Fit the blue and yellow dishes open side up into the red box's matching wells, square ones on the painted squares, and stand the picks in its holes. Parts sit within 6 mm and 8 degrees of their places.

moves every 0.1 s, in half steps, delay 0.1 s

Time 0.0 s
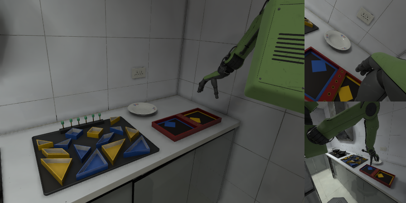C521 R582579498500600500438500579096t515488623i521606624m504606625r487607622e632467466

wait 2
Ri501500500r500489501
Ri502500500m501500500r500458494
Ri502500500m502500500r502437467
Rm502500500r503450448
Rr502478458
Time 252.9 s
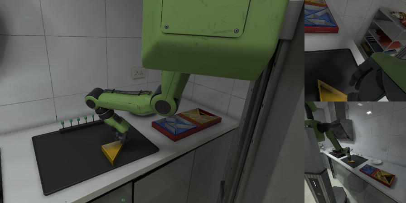C521 R471617431491598517598512485013t515533625i524561626m507561625r490541566e513553398

R491530509485502479500
R496524504484502481500
R498518501485502483500
R501514497488502486500
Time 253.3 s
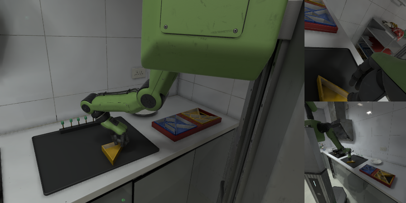C521 R470622432503600507599498483013t515533625i524561626m507561625r490541566e503550400

R501518497492502493500
R502526499
R500526500499500503500
R500520500
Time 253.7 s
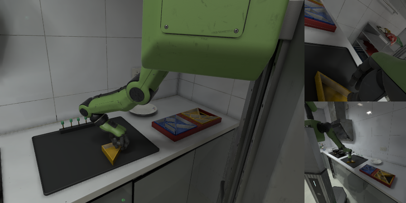C521 R471627431510600501598490482013t515533625i524561626m507561625r490541566e494546402

hold
hold
hold
Rt500506500i500494500m500495500
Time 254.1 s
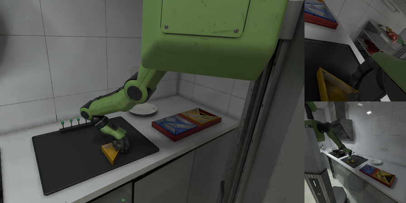C521 R470629432508600501598492483013t515533625i524561626m507561625r490541566e493546402

hold
Rt500506500i500494500m500495500
Rt500506500i500494500m500495500
Rt500501500m500495500
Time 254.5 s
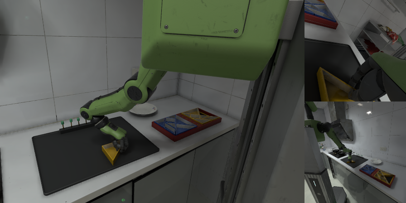C521 R470629431508600501598492483001t515539625i524555626m507555626r490541566e493546402

Rt500505498i499497498m499498499
R500502500t501513495i498494497m499496497r500500498
Rt502521492i498492496m499494496r500500497
Rt502521492i498491496m500493496
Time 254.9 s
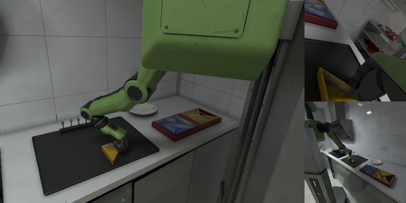C521 R471629432508600501598492483000t515540624i524553626m506554625r490541564e493546402

Rr500500497
Rt502519492i497490496m499492496r500500497
R500496500
R499488498r500501497
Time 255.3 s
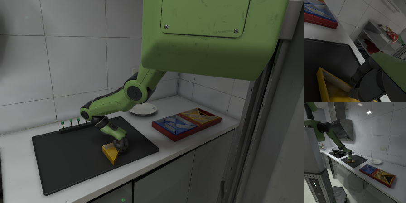C521 R470629431508600501598492483000t515541624i524554626m506554625r490541560e493546402

R499478498501500497500
R498466501500500496500
R497460504496500493500r500501497
R494464505489502488500
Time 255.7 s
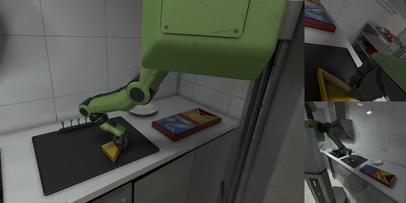C521 R470624431511599501598490483000t515541624i524553626m506554625r490542558e495547402

R493468508482502482500
R491466509476504479500
R488464522478500488500
R476466546486490507500
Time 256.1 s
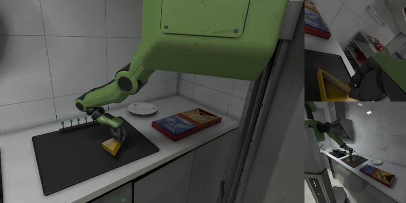C521 R469617433523596487595475483000t515541624i524553626m506554625r490543556e485540406

R471472566495478525500
R467476577502468535500
R471474571505460538500
R474468560506456535500
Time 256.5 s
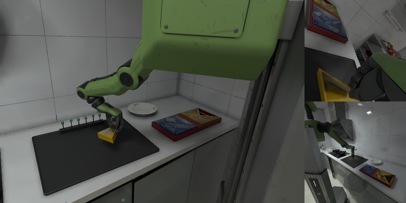C521 R463612446508599487600492501000t515541624i524553626m506554625r490543556e486537412

R479458547509452531500
R482450531509452527500
R487442518510450524500
R486434507511448521500
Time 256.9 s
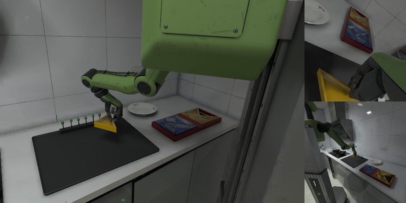C521 R457601456489599492591513539000t515541624i524553626m506554625r490543556e504544414

R486424498513448521500
R485416492514450520500
R485408483516450519500
R485402479517450516500
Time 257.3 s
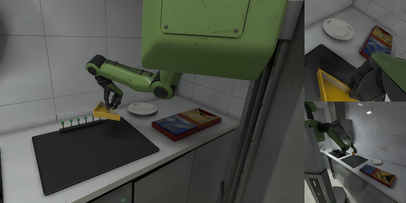C521 R454584455477597496568519571000t515541624i524553626m506554625r490543556e518546416

R485398474519450515500
R485392470522450516500
R487390466523450515500
R490388462525452514500
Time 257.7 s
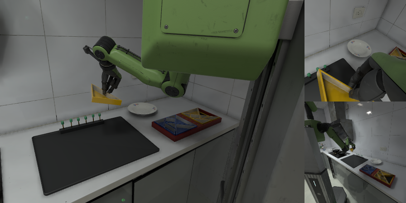C521 R452562449467595501536511593000t515541624i524553626m506554625r490543556e526544420

R494392461525456514500
R495402462524460512500
R496420466521468510500
R500440473517476507500
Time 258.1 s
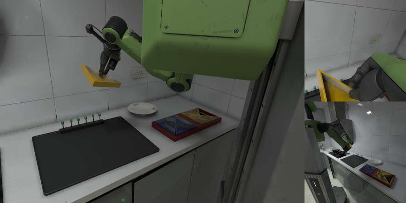C521 R451543443459591506510497599000t515541624i524553626m506554625r490543556e529541424

R500462482512484505500
R500482491
R498496496
hold
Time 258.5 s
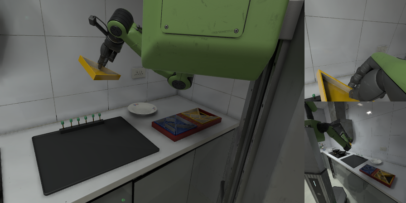C521 R451536440456589509501491600000t515541624i524553626m506554625r490543556e530539426

hold
hold
hold
hold
hold
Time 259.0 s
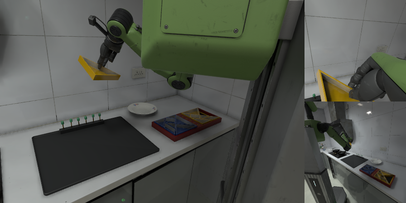C521 R450536440456589508501491600000t515541624i524553626m506554625r490543556e530539426

B500500502
B500500509
B500500520
R498500496 B500500531
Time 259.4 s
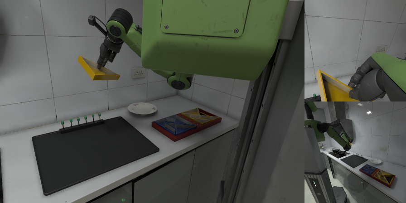C521 R450536440456589508500491600000t514541624i524553626m506554625r490543556e529539426

R496500496 B500500541
B500500550
R496498497500500500500 B500500559
R499498498 B500500566
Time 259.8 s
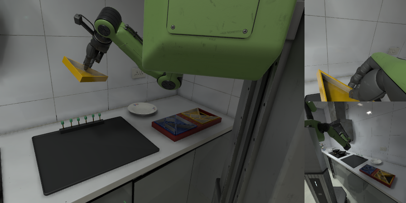C521 R437536430455589503489491599000t514541624i524553626m506554625r490543556e518540425

B500500572
B500500577
B500500581
B500500582
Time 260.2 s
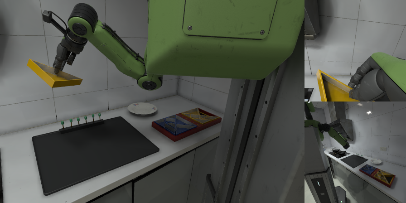C521 R416536405456589492466491594000t515541624i524553626m506554625r490543556e493540418

R501500497500498500500 B500500584
B500500583
R501498497 B500500582
B500500578
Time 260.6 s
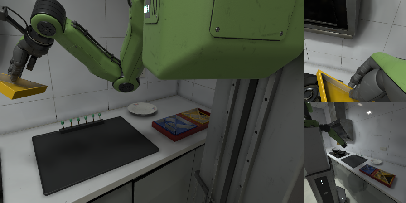C521 R402536379458589483447491584000t515541624i524553626m506554625r490543556e477540409

B500500574
B500500567
B500500560
B500500552
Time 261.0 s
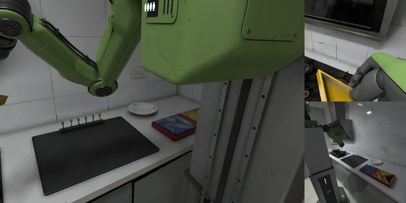C521 R393536347464589474428491569000t515541624i524553625m506554625r490543556e458540393

B500500543
R501500502 B500500534
B500500524
B500500513
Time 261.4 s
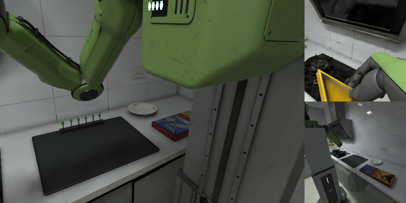C521 R392536332467589470421491561000t515541624i524553626m506554625r490543556e452540386

R502498504500502500500 B498500504
B491500499
R503498501 B481500499
B470500499
